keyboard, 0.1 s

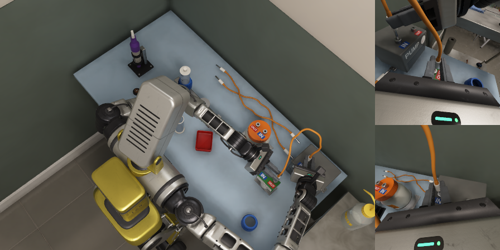R 468 1388 497, 30 43 85, 94 0 -34, 13. L 349 1424 445, 76 40 -52, -57 0 -82, 13. Base. Camera 2343, 0 91 42, 100 0 0

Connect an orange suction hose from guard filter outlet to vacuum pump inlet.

R> f2 x13 L> f2 x13
